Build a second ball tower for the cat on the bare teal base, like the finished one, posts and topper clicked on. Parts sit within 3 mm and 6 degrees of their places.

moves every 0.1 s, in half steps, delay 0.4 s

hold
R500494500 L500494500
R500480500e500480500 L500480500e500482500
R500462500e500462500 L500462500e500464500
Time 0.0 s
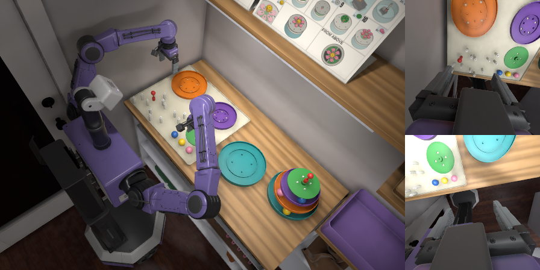C558 R513766413500600500565500424094e516737333 L475773521500600500565500424094e400717481

R500450500e500450500 L500450500e500448500
R498452499e501450498 L498452499e500448500
R498464499e501462498 L498464499e500460500
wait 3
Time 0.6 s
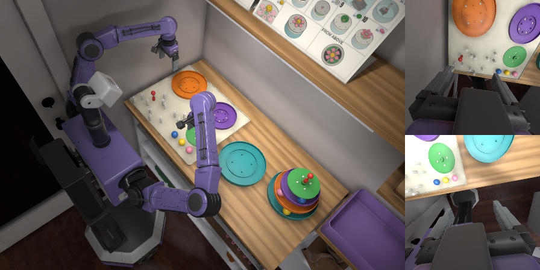C558 R513761413500600500565500424094e516732334 L475768521500600500565500424094e401712481

hold
R500498500
hold
B500500499
B500500493
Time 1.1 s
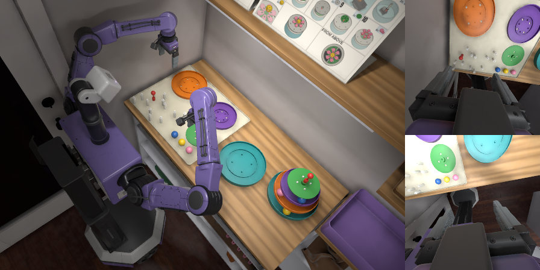C558 R513756413500600500565500424094e516727333 L475763521500600500565500424094e400707481

B499500484
B499500473
L502498497 B498500464
R501500496 B498500456
L502500497 B497500448
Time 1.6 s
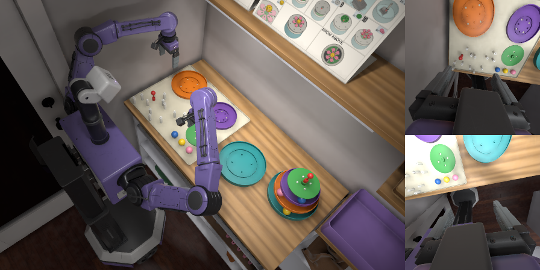C558 R513756411500600500564500423094e515727331 L477763520500600500564500423094e402707481

L501500498 B497500440
B497500433
B497500427
R499500497 L501500498 B497500422
L501500498 B496500418
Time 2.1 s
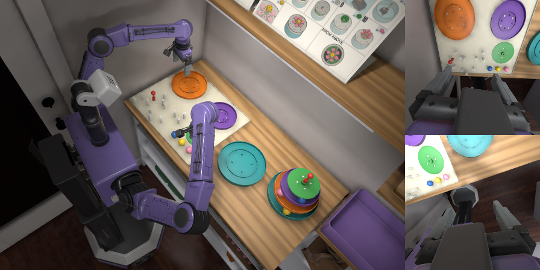C558 R514756396500600500552500415094e506727318 L494763508500600500552500415094e412707481

B496500416
B496500415
R498498500 B496500414
B496500414
B496500416
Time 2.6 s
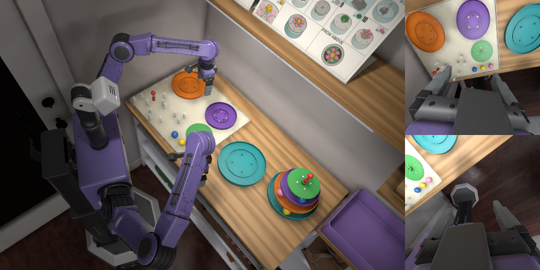C558 R510756366500600500527500404094e482728294 L521763480500600500527500404094e434707476

B496500419
B496500423
B497500428
B497500434
B497500441
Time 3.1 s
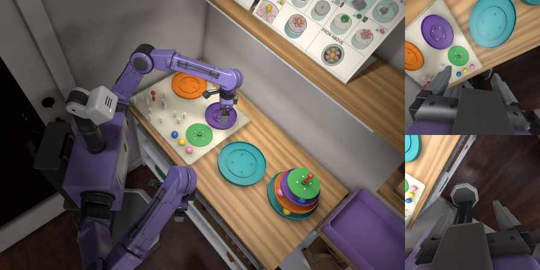C558 R494756333500600500494500400094e441728273 L541763437500600500494500400094e460707460

L500500502 B497500449
B498500458
R501500502 L499500504 B498500466
B499500476
R503500503 B499500485
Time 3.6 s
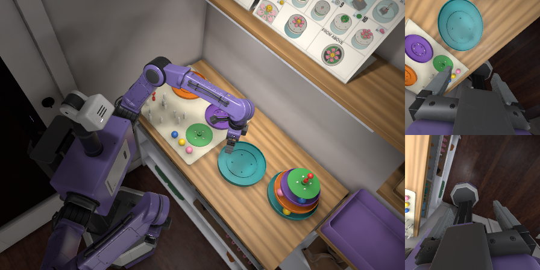C558 R477756315500600500472500404094e412728268 L547763405500600500472500404094e473707446

L502500504
hold
hold
hold
hold
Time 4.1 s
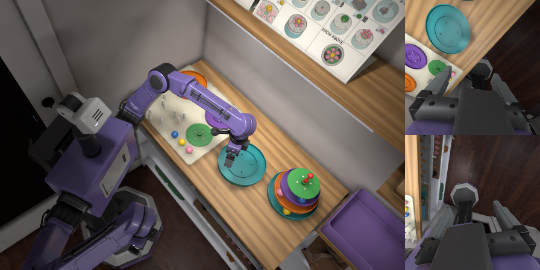C558 R470756309500600500464500407094e402727268 L547763394500600500464500407094e477707440

hold
E511500
E536499
E570497
E604496
E628495
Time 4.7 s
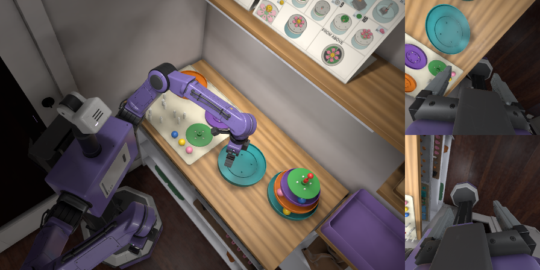C558 R470756309500600500464500407094e402727269 L547763394500600500464500407094e477707441

E638495
E632496
E610496
E575497
hold
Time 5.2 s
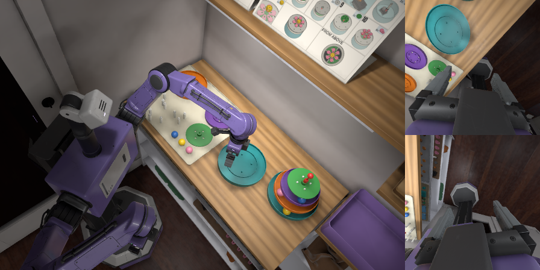C558 R470756310500600500464500407094e402727269 L547763395500600500464500407094e477707441

hold
hold
hold
hold
hold
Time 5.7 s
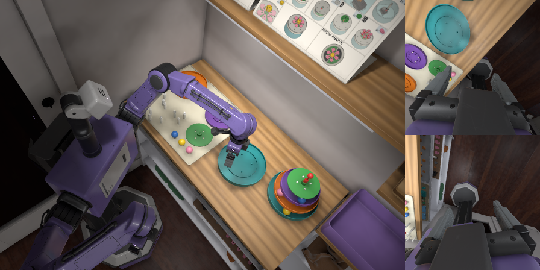C558 R470756310500600500464500407094e402727268 L547763395500600500464500407094e477707441

L498500503
L492506514500498500500
L485516531500496500500
L471530560500488500500
L458540584500482500460
L454542591500478500460
L454542587500478500460e472506599
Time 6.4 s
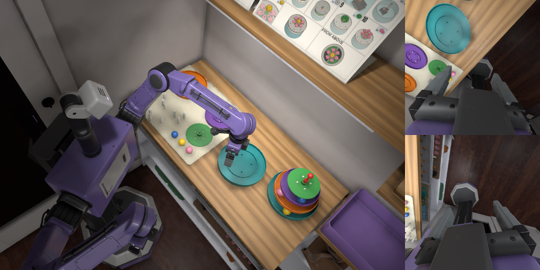C558 R470756309500600500464500407094e402727269 L546764396500600500465500406094e476707441

L458540580501478503478e512548651
L458544584501476503500e542602697
L459548594500472500500e545646703
L455552605501466498500e533682688
L449554609501462498500e517708658
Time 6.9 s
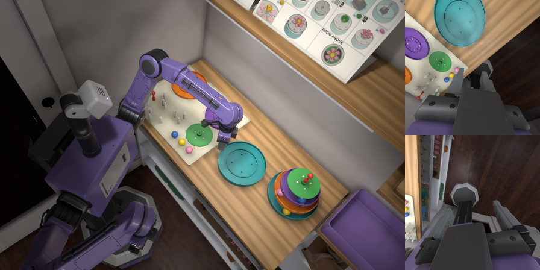C558 R470756310500600500464500407094e402727269 L537773413500600500478500402031e468704455

L446556610502460501500e502726625
L446558610502460501500
L453558602502464501500
L458552591502468501500e462668527
L462550584502470501500e441616520
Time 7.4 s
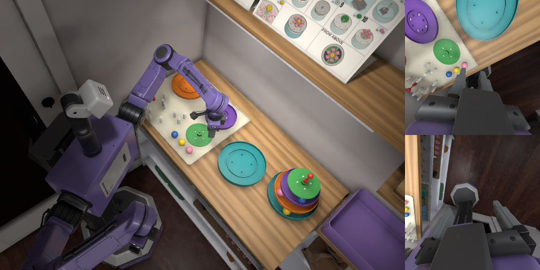C558 R470756310500600500464500407094e402727268 L527784434500600499501499400031e475735496

L459550587503468502500e413574525
L455552594503466502500e395554524
L451556601503466502500e382546519
L448562606503464502500e371548511
L447568608503466502500e368544500
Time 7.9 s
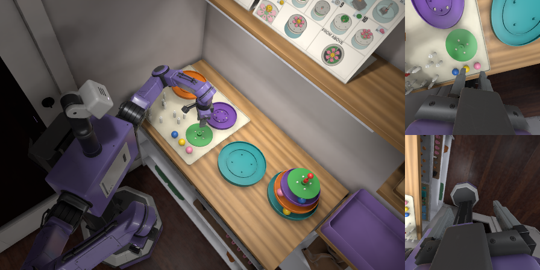C558 R470756310500600500464500407094e402727268 L516797456501600498529498404031e464782510

L447572608503466502500e373544486
L451572601502470501500e385540477
L455568589502474501500e405540470
L465564572502482501500e427532471
L474556552501488503500e447528475
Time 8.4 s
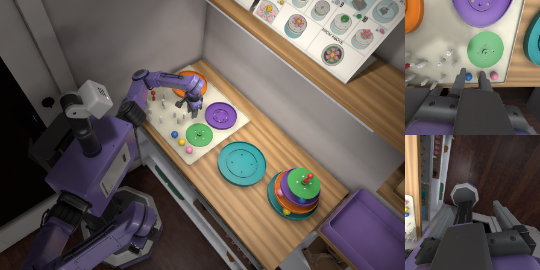C558 R470756310500600500464500407094e402727268 L506809476501600499551499414031e443791512

L484548532502492501500e466522479
L493540517e479520484
L497528505
L499514502
hold
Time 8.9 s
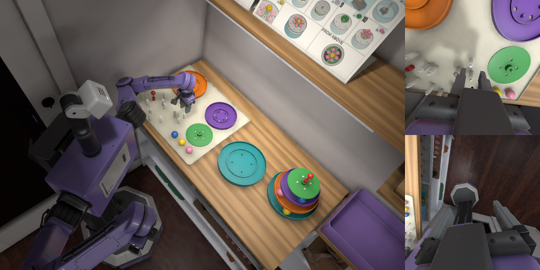C558 R470756310500600500464500407094e402728268 L498824493500600500564500424031e421801505

hold
L503518499
L505536496e496512491
L504554497e492518486
L503558499e487516486
L500552500e488518484
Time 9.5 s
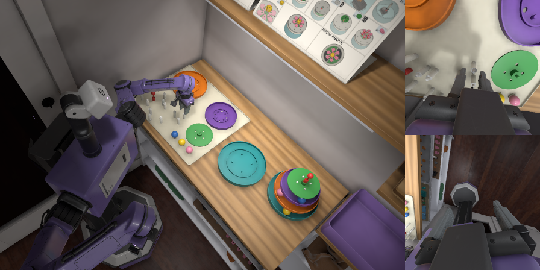C558 R470756310500600500464500407094e402727268 L497827494500600500565500424031e420803504

L501538498e492512489
L499522497
hold
hold
L500498500500500500469
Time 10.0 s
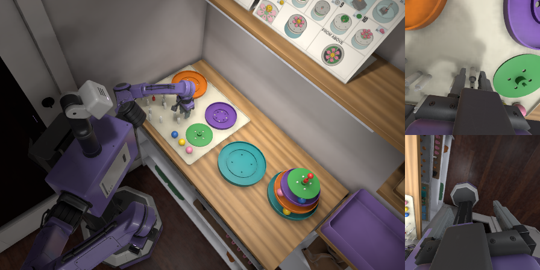C558 R470756310500600500464500407094e402727268 L498839494500600500565500424031e417807500

hold
hold
hold
hold
hold
hold
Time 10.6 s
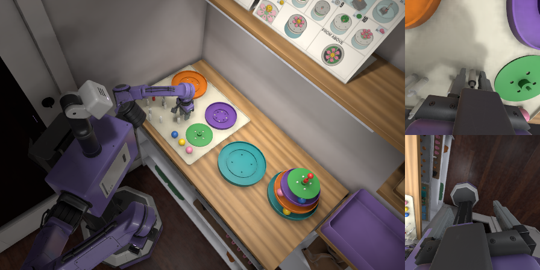C558 R470756310500600500464500407094e402728268 L498840493500600500565500424031e417808500

hold
L499490502
L502480501e500474516
L506466497e507462524
L514458487e520456530
L536454472e546456537
L560456453e577452543
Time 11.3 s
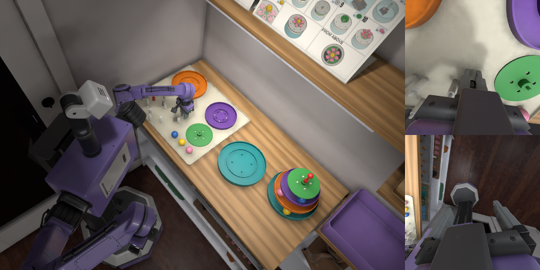C558 R470756310500600500464500407094e402728268 L498840493500600500565500424015e417807500

L584464435e608448544
L597470424e625446535
L604476420e634446522
L605480419
L606484417
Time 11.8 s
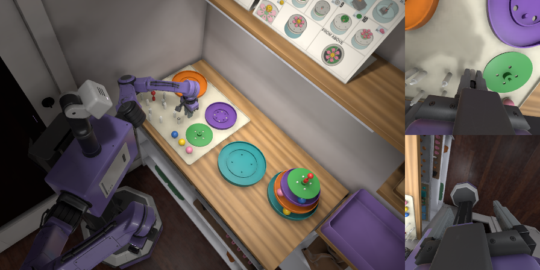C558 R470756310500600500464500407094e402727268 L505830488500600501565500424015e424798507

L606486417
L608488416
L608490416
L608494416
L607496418
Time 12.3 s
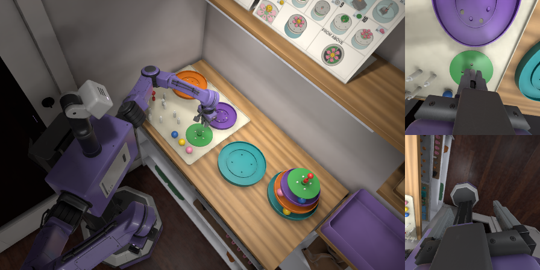C558 R470756310500600500464500407094e402727268 L527826470499600501565501424015e453784512

L607496418
L607498418
L607500418
L607504418e585480389
L604508420e578500385
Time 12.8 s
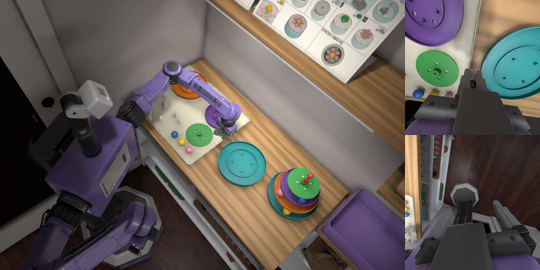C558 R470756310500600500464500407094e402727268 L551825452499600501565501424015e481764502

L596510425
L582514438
L567514450
L549516465
L535518478
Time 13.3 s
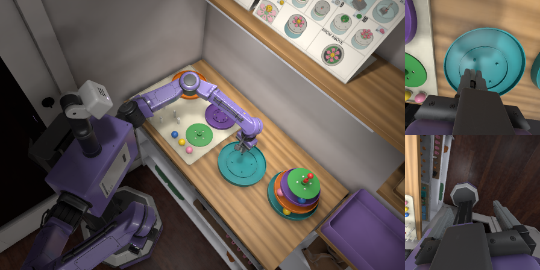C558 R470756310500600500464500407094e402727268 L574825434499600501565501424015e502755478

L519522490
L508524498
L502520501
L501514503
hold
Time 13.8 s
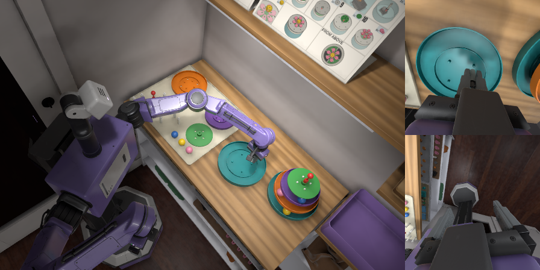C558 R470756309500600500464500407094e402727268 L586829424500600500565501424015e510759459

hold
hold
L499506502
L499514502
L499520502
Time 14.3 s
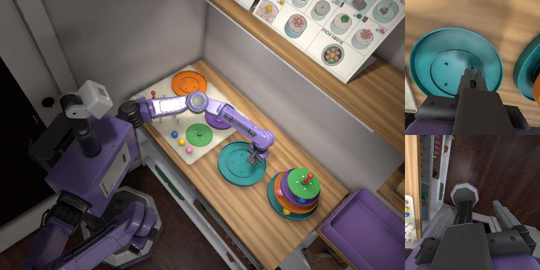C558 R470756310500600500464500407094e402727268 L587832424500600500565500424015e511761457

L500518500
L500518500
L500518500
L500522500
L500520500
L499524502
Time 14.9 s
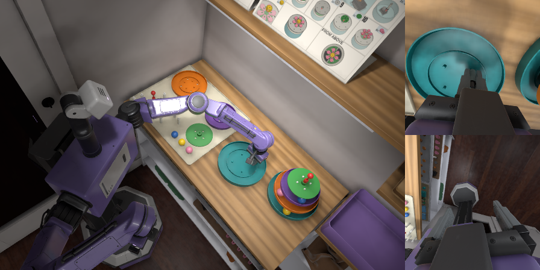C558 R470756310500600500464500407094e402727268 L587835424500600500565500424015e511762457

L499530502
hold
hold
hold
L499514502
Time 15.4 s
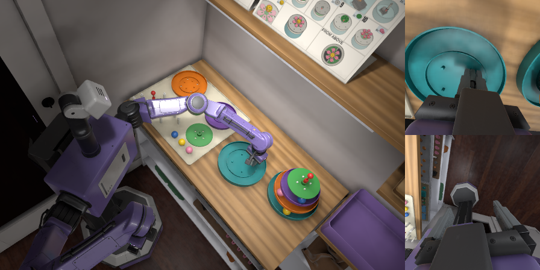C558 R469756309500600500464500407094e402727268 L587837424501600500565499424015e511764456

L499502502501500503513e498504508
L500500500e499506506
Le502506501
L500494500
L498492499
L500476500
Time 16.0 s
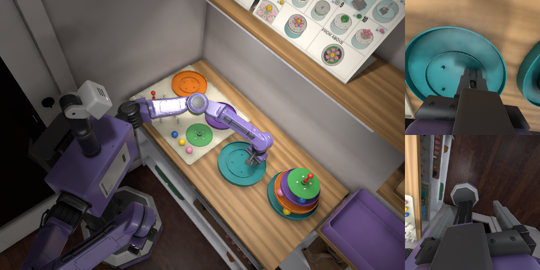C558 R471756310500600500464500407094e402728268 L587838424500600500565500424028e511764457

L500460500
L498442503
L490434506
L470432517499500502500
L445438533499500502503
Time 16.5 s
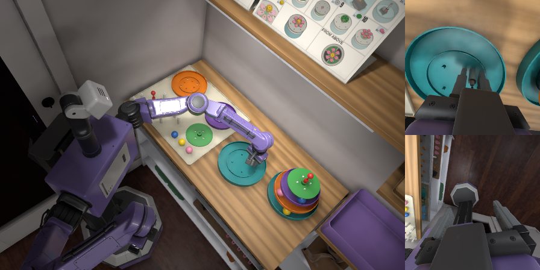C558 R470756309500600500464500407094e402727268 L587835424500600500565500424028e511764457

L419450551498500503500e451466608
L401462564e436478624
L388472570497500505500e425496627
L383480570e417512621
L381488569497500505500
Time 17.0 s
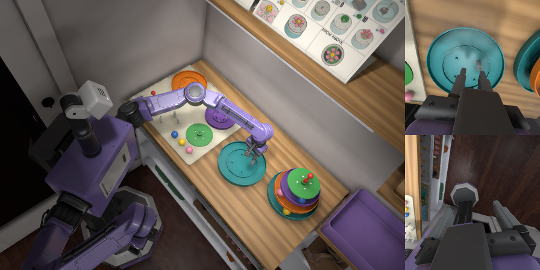C558 R470756309500600500464500407094e402727268 L581822428500600500565500424031e508756464

L381494569497500505500
L382498572496500507500
L382502572
L382504572497500505500
L382506572497500505500
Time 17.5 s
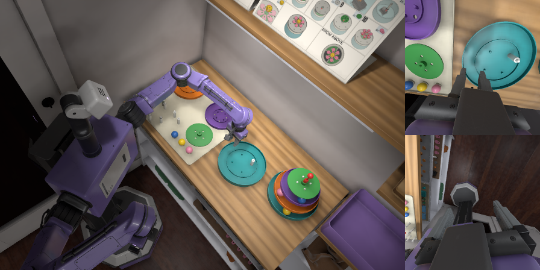C558 R470756309500600500464500407094e402728269 L554816444498600498565499424031e488757496

L382508572497500505500e387608535
L382512572499500506500e383592522
L382514572499500506500e377574512
L382516572499500506500e370558503
L385518571499500506500e363528499
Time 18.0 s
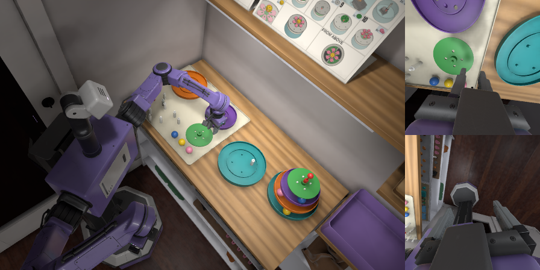C558 R470756310500600500464500407094e402728269 L531816458496600494565499424031e469775509

L391520568499500506500e361500496
L402522560e373484489
L416522552500500504500e391482483
L436522540e414484482
L454524529e436488483
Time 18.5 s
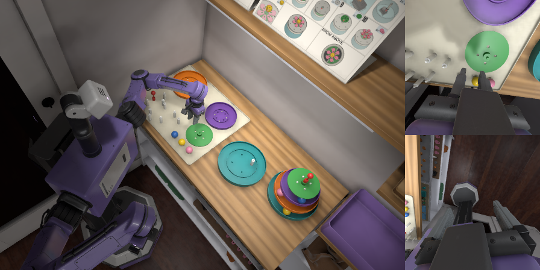C558 R470756310500600500464500407094e402727268 L506820474493599492565498424031e441792512

L475526516501500503500
L489526508
L496518503
hold
hold
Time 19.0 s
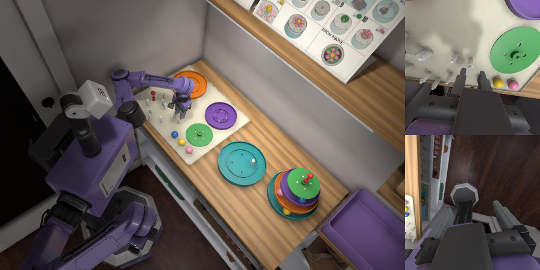C558 R470756310500600500464500407094e402728268 L490825483491599492565499424031e416789508

hold
L500516500e497502498
L500534500e493504496
L500552500e490512492
L500554500e490512492
L500546500e492510493
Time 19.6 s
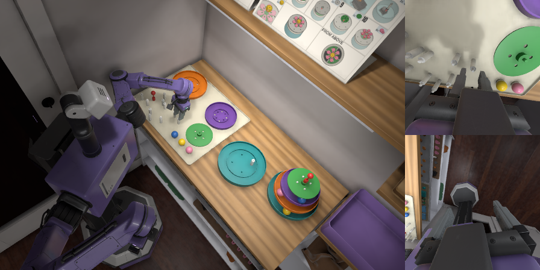C558 R470756310500600500464500407094e402728268 L490827484491599492565500424031e415790507

L500534500e495502497
L500520500e497500498
Le500498500
hold
L500500500500500500469
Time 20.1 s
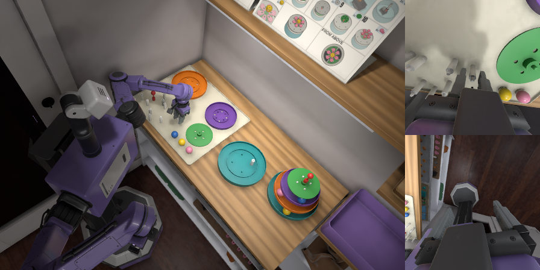C558 R470756310500600500464500407094e402727268 L490838484490599492565500424031e413792506

hold
hold
hold
hold
hold
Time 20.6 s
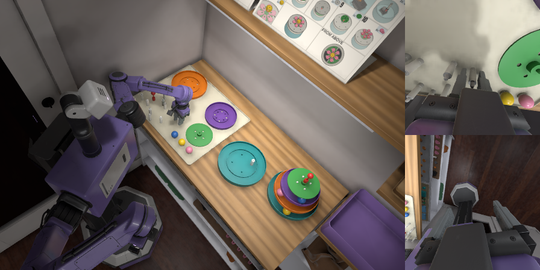C558 R470756310500600500464500407094e402728268 L490840484491599492565500424015e413792506

L500490500
L500480500
L505466496
L510458490
L532454472
L556456453e580470533
L580464435e616470535
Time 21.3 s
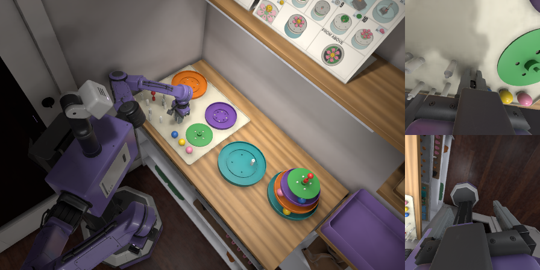C558 R470756310500600500464500407094e402728268 L490837484491599492565500424015e413791506

L593470423e633470528
L597476416
L599480413
L599484413
L601486412
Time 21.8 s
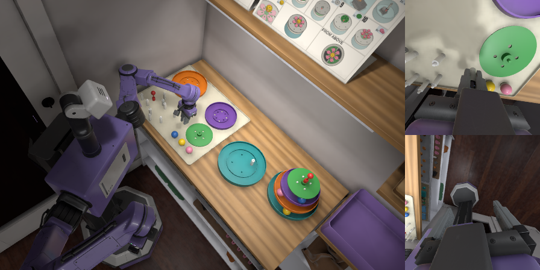C558 R470756310500600500464500407094e402727268 L500828475490599492565501424015e426784512

L601490412
L601492412
L600494414
L600496414
L600498414
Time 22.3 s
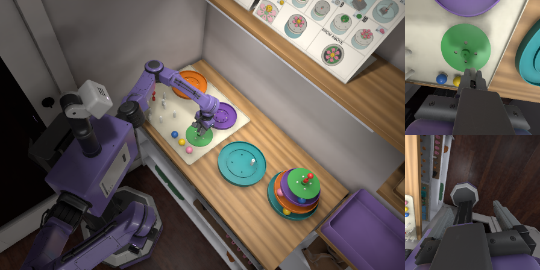C558 R470756310500600500464500407094e402727268 L524824454489599493565501424015e464773511

L602500415
L602502415
L602506415e581486403
L598508419e575498398
L589512426
